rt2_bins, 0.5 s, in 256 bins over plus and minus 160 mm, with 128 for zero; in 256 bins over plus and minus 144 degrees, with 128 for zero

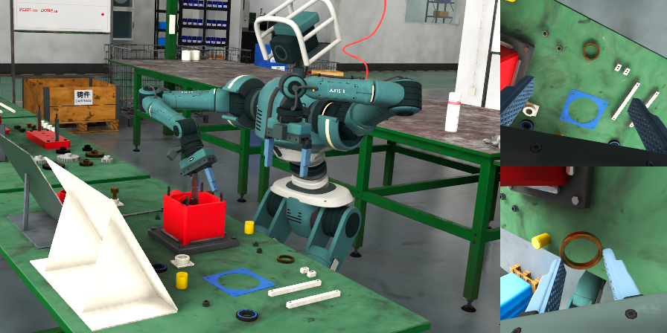R 350 -57 93, 1 55 -83, 15 -82 -54, 44. L 425 309 253, 0 -2 -100, 1 100 -2, 110. Base. Camera 1742 1422 654, -71 -67 -23, -69 72 6

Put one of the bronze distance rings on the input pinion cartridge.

0 169 88 119 136 104 145 175 128 128 128 128 128 128 0 128 128 128
